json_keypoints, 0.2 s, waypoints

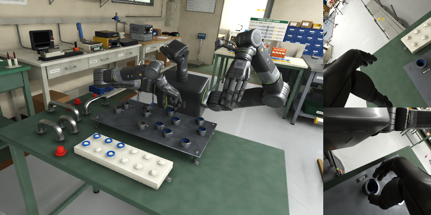R 302 26 945, 0 0 -100, -52 85 0, 37, tips 14 20 124, 24 72 125, 7 73 126, -10 42 57, -22 41 52. L 473 315 1135, 0 0 -100, -100 0 0, 96, tips 15 12 123, 21 -106 124, 4 -106 125, -13 -107 122, -28 -104 102. Base. Camera 1240 398 1411, -83 -37 -43, -44 89 8
{"right": {"points": [301.6, 25.2, 1064.9, 316.7, 1.3, 944.8, 287.0, 50.2, 945.0], "thumb": [13.9, 20.5, 124.2], "index": [23.6, 72.0, 125.2], "middle": [6.9, 73.3, 125.7], "ring": [-10.2, 42.2, 57.3], "little": [-22.0, 40.9, 52.3]}, "left": {"points": [473.0, 315.6, 1254.7, 414.8, 315.3, 1134.8, 530.8, 315.3, 1134.6], "thumb": [15.1, 12.0, 123.1], "index": [21.1, -105.7, 124.2], "middle": [4.0, -106.2, 125.3], "ring": [-12.5, -106.9, 121.5], "little": [-28.1, -104.4, 102.2]}, "base": [0.0, 0.0, 0.000]}

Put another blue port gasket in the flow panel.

{"right": {"points": [315.3, 23.8, 1076.7, 330.6, -3.0, 956.6, 300.3, 51.6, 956.8], "thumb": [14.4, 17.8, 124.2], "index": [23.6, 74.7, 125.1], "middle": [6.9, 75.6, 125.6], "ring": [-10.3, 41.2, 61.9], "little": [-21.0, 39.3, 57.4]}, "left": {"points": [473.0, 315.4, 1254.8, 414.8, 315.2, 1134.9, 530.8, 315.2, 1134.7]}}
